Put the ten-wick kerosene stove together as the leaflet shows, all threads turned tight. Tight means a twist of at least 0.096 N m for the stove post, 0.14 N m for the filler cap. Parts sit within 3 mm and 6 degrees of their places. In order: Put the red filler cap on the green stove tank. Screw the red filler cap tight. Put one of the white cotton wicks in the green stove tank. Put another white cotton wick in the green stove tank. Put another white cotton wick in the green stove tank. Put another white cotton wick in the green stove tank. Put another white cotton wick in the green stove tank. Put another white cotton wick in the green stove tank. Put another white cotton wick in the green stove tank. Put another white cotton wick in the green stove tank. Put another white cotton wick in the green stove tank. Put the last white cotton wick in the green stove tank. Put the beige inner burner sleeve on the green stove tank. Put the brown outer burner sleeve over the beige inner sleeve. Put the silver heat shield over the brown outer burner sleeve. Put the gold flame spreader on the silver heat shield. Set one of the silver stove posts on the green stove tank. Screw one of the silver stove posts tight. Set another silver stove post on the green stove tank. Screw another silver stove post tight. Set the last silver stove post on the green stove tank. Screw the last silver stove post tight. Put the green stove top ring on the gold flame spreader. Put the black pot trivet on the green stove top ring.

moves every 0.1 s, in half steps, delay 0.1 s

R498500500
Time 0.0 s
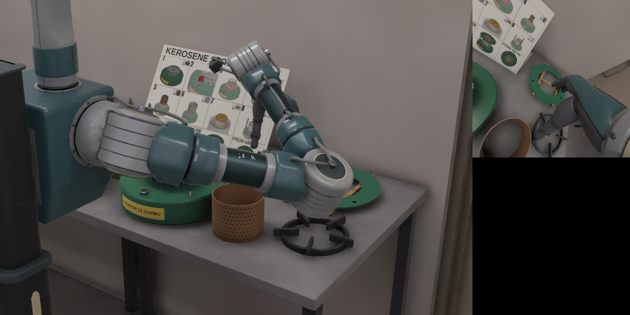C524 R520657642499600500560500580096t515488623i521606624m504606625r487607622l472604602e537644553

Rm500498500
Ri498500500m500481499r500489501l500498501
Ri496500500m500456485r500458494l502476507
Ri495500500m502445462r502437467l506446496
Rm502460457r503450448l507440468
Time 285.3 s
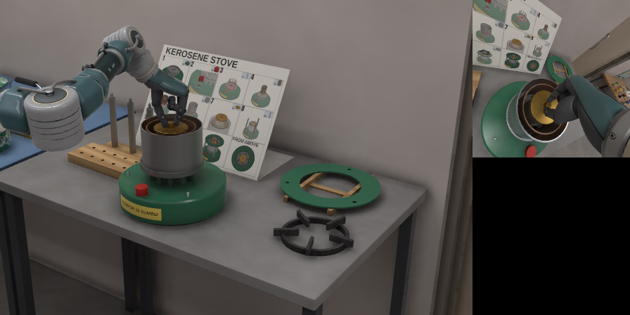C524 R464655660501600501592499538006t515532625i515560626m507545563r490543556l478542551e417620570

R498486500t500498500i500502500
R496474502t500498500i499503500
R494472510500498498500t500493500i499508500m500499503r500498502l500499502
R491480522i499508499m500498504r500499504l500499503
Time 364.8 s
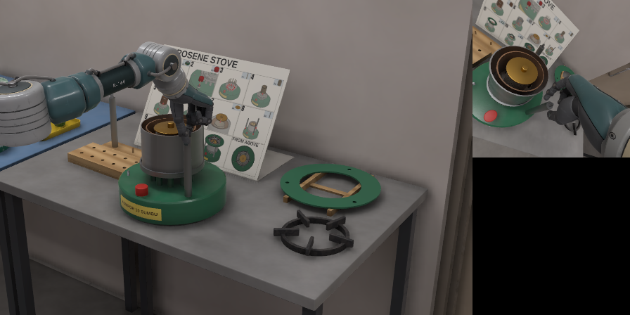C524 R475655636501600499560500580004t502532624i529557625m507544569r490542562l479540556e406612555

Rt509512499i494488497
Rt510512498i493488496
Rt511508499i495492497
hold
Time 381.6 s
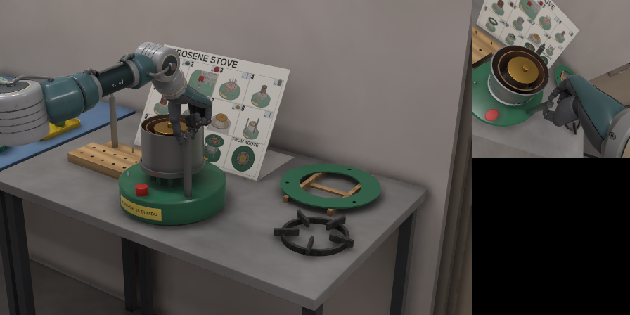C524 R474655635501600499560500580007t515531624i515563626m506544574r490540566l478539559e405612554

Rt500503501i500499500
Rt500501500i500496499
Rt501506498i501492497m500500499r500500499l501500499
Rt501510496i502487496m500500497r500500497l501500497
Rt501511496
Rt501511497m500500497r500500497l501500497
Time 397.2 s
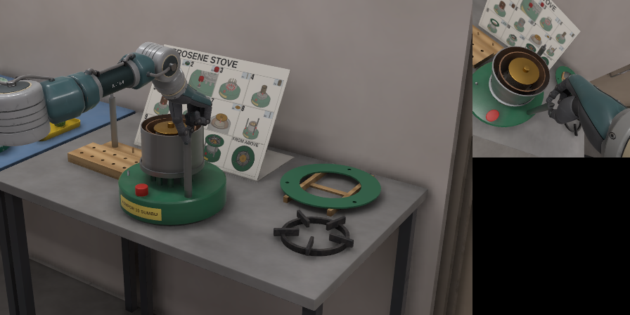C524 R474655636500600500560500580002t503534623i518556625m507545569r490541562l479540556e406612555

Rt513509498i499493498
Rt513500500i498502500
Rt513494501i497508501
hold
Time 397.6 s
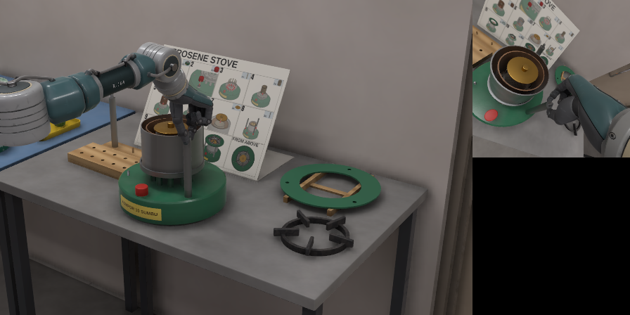C524 R475655635500600500560500580007t513531624i516562626m507545569r490541562l479540556e405612554

Rt503496500i499503500
hold
Rt499499500
Rt500501500
Rt500501500m500500502r500500501
Rt499501501i500501500m500499504r500500502l500500502
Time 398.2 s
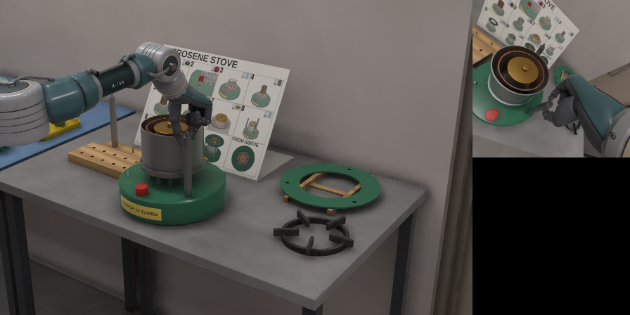C524 R474655635500600500560500580012t516528624i515565626m507545570r490541563l479540556e405612554

hold
Rt499496501i500504500m499499503r500500502
Rt500496500l500499501
R498498500r500499501
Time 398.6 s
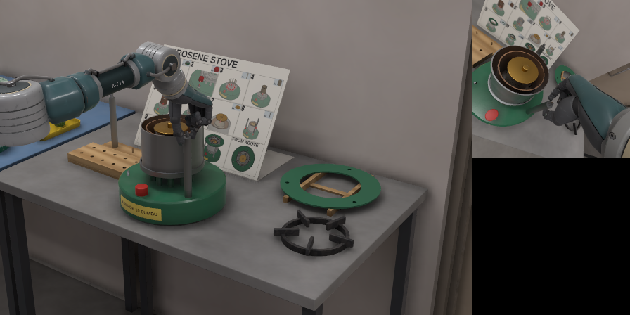C524 R474655635500600500560500580015t515526625i515568626m506544574r490541565l479540558e405612554

hold
R498494502r500499501l500500501
R498482502
R498470502
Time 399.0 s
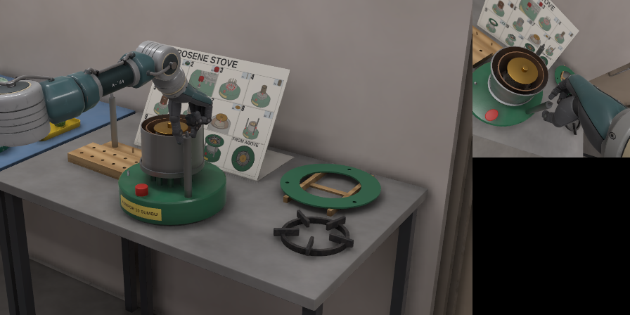C524 R475653635500600500560500580017t515524625i515569626m506544574r490540566l478539560e406612554

R496468502
R492474512
R483484527
R472492549
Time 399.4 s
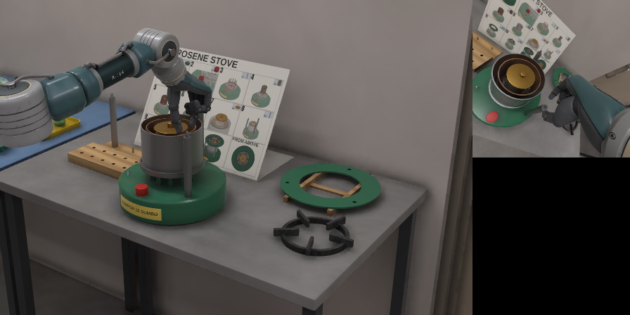C524 R473647638500600500560500580017t515524625i515569626m506544574r490540566l478539560e407613556

R461496569
R453500584
R448502590
R446502594
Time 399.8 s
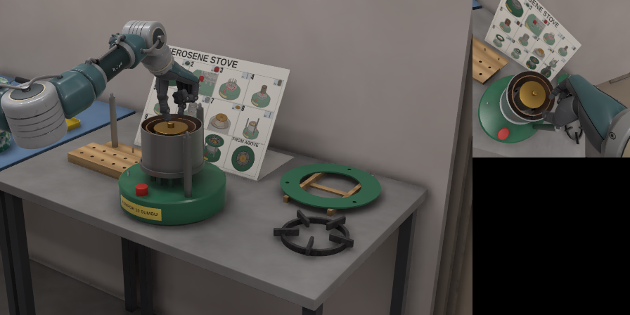C524 R464647655500600500560500580017t515524625i515569626m506544574r490540566l478539560e413616563

R446502594
R446502594
R446502594
R446502594e533522577
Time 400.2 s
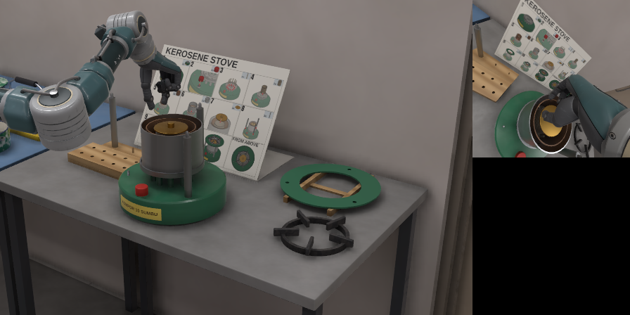C524 R453647675500600500560500580017t515524625i515569626m506544574r490540566l478539560e421623578

R446504594
R446504594
R446506592
R448504590502500498500
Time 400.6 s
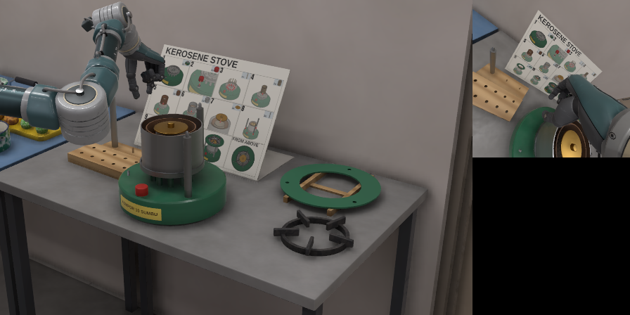C524 R441648696500600499560501580017t515524625i515569626m506544574r490540566l478539560e427627597

R451504588
R451506586
R451508584e499504588
R453508582e495500582
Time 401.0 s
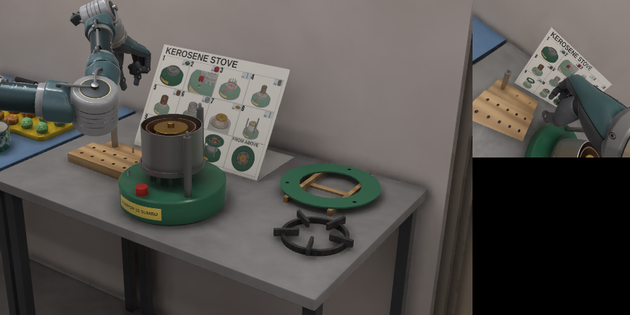C524 R431649715500600500560500580017t515524625i515569626m506544574r490540566l478539560e428629617

R453510580
R455512578
R455514576502500500500
R459520570
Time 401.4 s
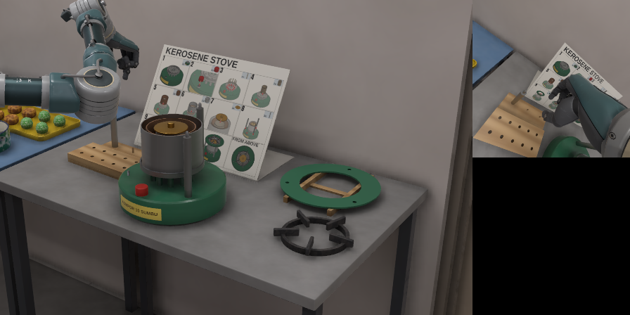C524 R422651732500600500560500580017t515524625i515569626m506544574r490540566l478539560e424630634

R466528559
R474532543
R485532519
R494524504
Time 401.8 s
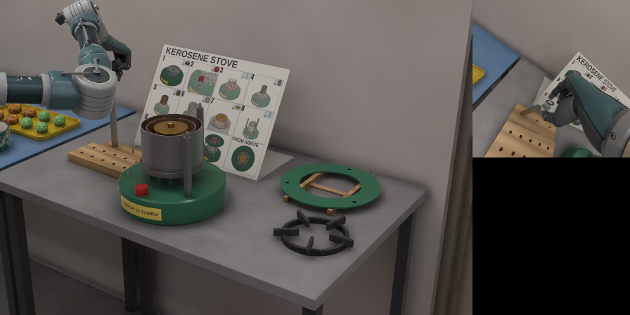C524 R416657742500600500560500580017t515524625i515569626m506544574r490540566l478539560e421633643

R498512498
R498504500500500500500
hold
hold
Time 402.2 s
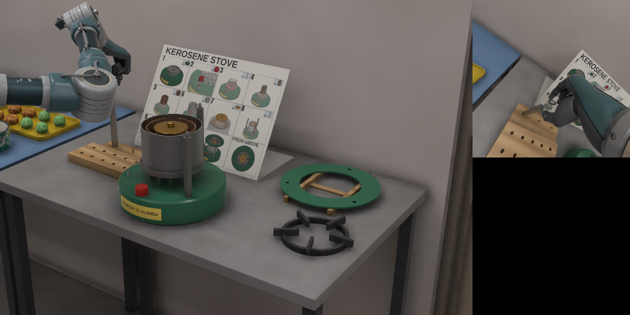C524 R417659741500600500560500580017t515524625i515569626m506544574r490540566l478539560e421634643

hold
R496510498
R496524498
R496540498e500514492
R496546498e500514490
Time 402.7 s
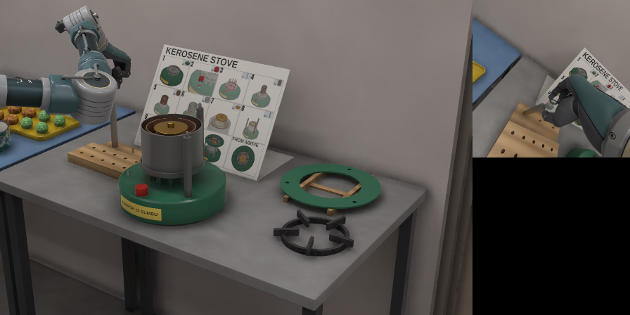C524 R416664741500600500560500580017t515524625i515569626m506544574r490540566l478539560e421636642

R496538498
R496526498
R496514500
hold
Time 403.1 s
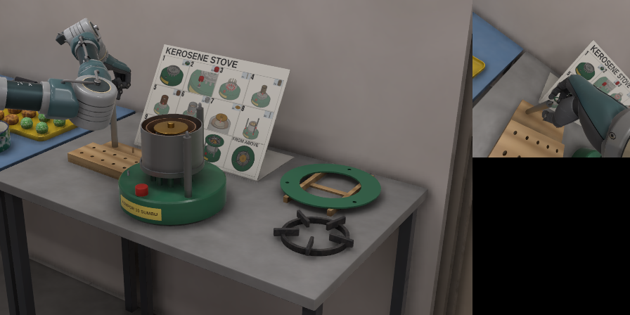C524 R416670741500600500560500580017t515524625i515569626m506544574r490540566l478539560e421638641

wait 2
Rt500506500i500494500
hold
Rt500506500i500494500
Rt500505500i500494500
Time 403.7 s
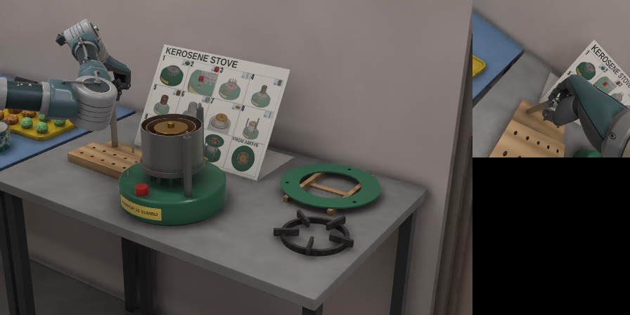C524 R416670741500600500560500580009t515529625i516564626m506543574r490540566l478539560e421638641

Rt500505500i501494500
Rt500501499i500497499
Rt500506498i501493498m500500499r500500499l501500499
Rt501511496i501489496m500500497r500500497l501500497
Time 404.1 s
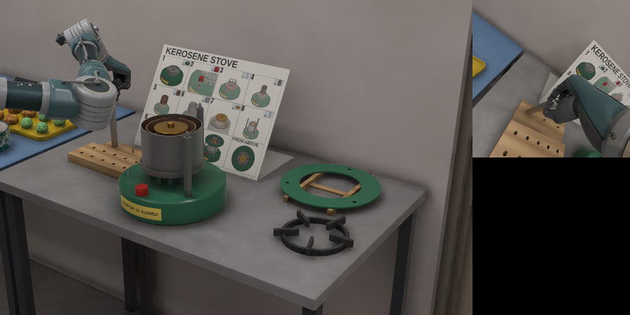C524 R416670741500600500560500580007t515531625i516561626m506544574r490540566l478539560e421638641

Rt501514496i502488496
Rm500500497r500500497l501500497
Ri502488496m500500497r500500497l500500498
Rm500500497l500500498
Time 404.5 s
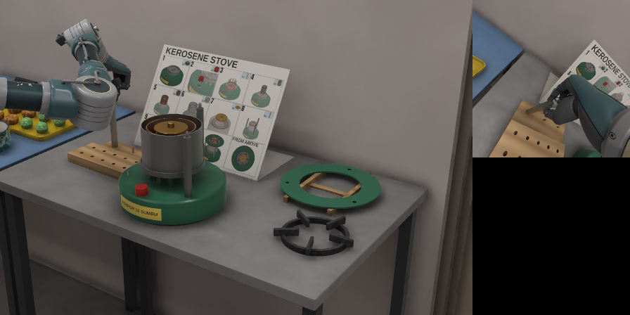C524 R416670741500600500560500580005t515532624i516560626m506544571r491540562l479539556e421638641

Rm500500497r500500497l500500498
hold
Rm500500497r500500497l500501498
R498492500
R498478500m500500497r499501498l500501498
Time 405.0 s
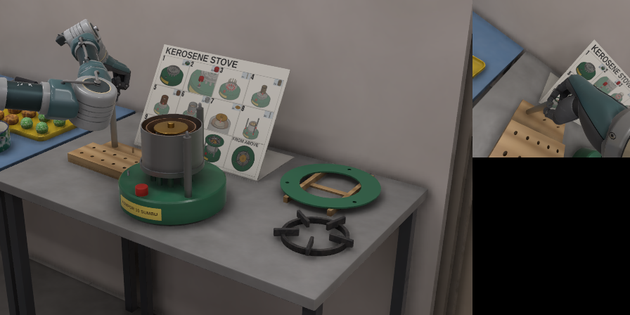C524 R416670741500600500560500580005t515532624i516560626m506544567r491540558l479540553e421638641

R498468498
R498462496m500500497l500501499
R503464484t502513496m500501498r500501499l500501499
R505470466
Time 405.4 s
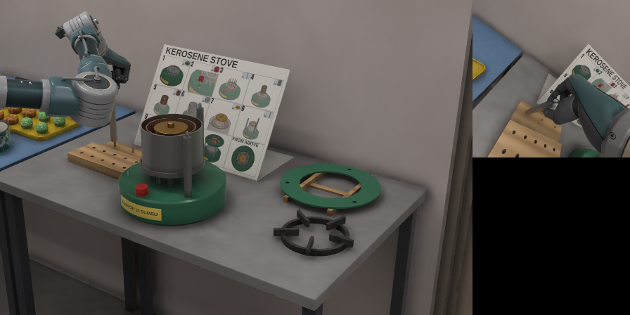C524 R416663740500600500560500580005t515532624i516560626m506544564r490541557l478541552e422635640

R512472442
R519468423r500502499
R522466409
R522466403
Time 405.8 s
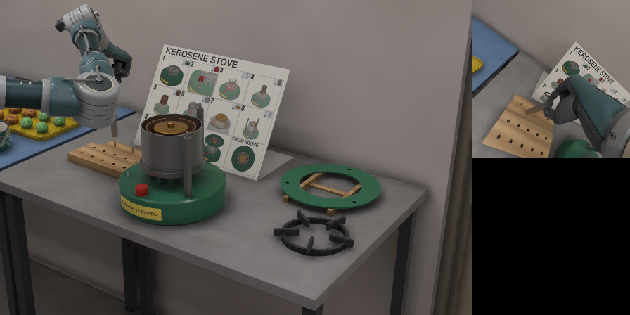C524 R420656727500600500560499580005t516532624i516560626m506545563r490542556l478542551e426633626

R524466403e514476404
R524468403
R524468403
R522468403
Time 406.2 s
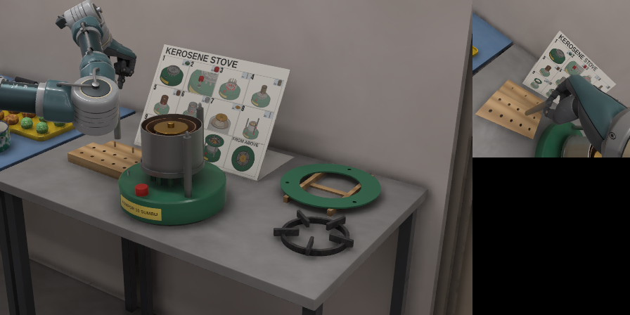C524 R426649706500600501560499580005t516533624i516560626m506545563r490543556l478542551e428628605

R522470407
R522472411
R519474417
R517476421
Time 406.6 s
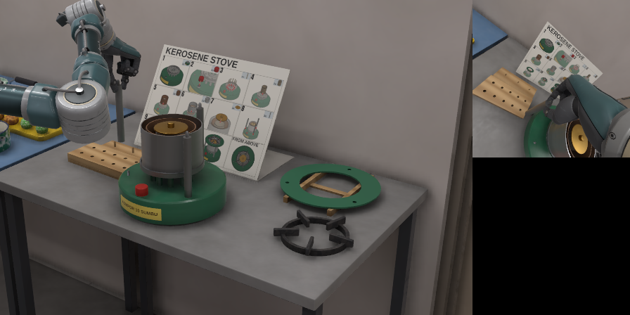C524 R431642686500600501560499580005t516533624i516560626m506545563r490543556l478542551e424623586

R517480425498500500500
R517482429
R514486437
R512492446
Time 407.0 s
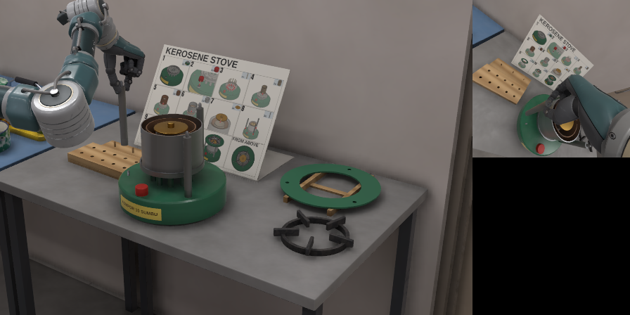C524 R436638670500600500560500580005t516533624i516560626m506545563r490543556l478542551e417618570

R507504464
R503518484
R498528496
R498530500
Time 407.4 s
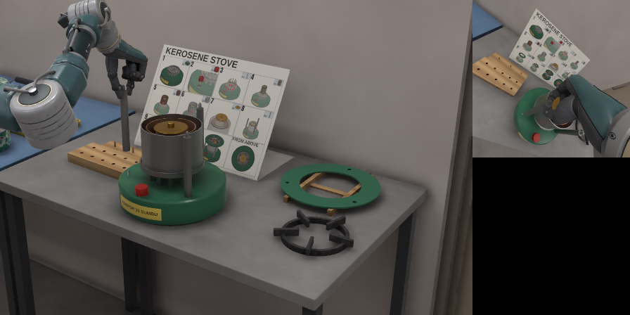C524 R437640663500600500560500580005t516533624i516560626m506545563r490543556l478542551e413616564

R496522500
R496512500
hold
hold
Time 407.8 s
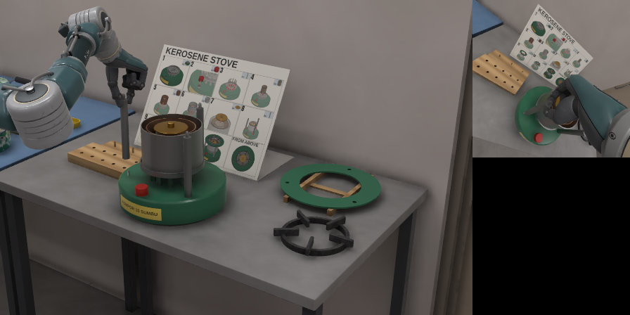C524 R437644663500600500560500580005t516533624i516560626m506545563r490543556l478542551e413616563

hold
hold
hold
hold
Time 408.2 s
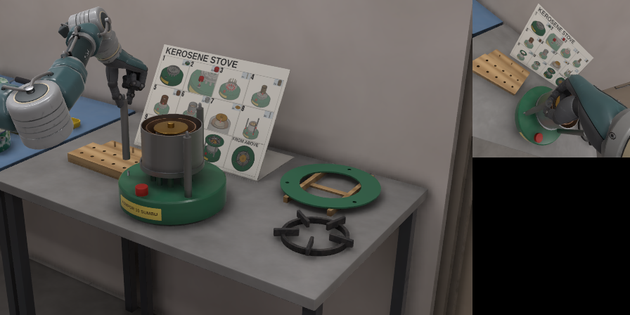C524 R437644663500600500560500580005t516533624i516560626m506545563r490543556l478542551e413616563

R500508504
R502518506
R502526506
R500526506
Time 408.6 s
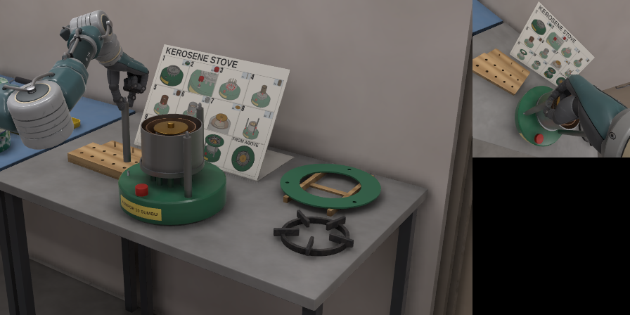C524 R438647664500600500560500580005t516533624i516560626m506545563r490543556l478542551e413616563

R498524502
R498520502
R498512500
hold
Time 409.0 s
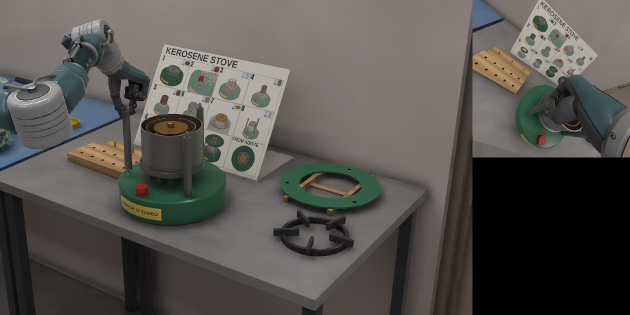C524 R438651665500600500560500580005t516533624i516560626m506545563r490543556l478542551e413616563

hold
hold
hold
R496500496504500500500t500512497i502487496
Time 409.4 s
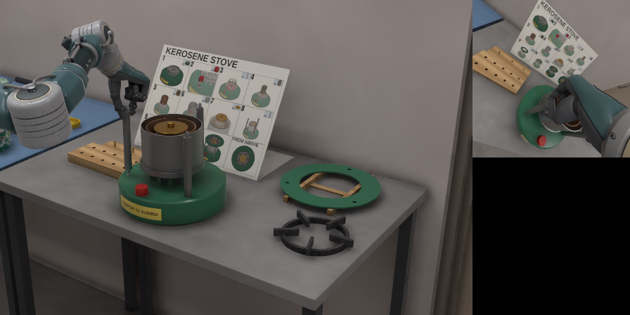C524 R438651664500600500560500580005t516533624i516560626m506545563r490543556l478542551e413616563

R496500494506500502500
R496500492506500502500
R498500494504500500500
R496500496504500500500
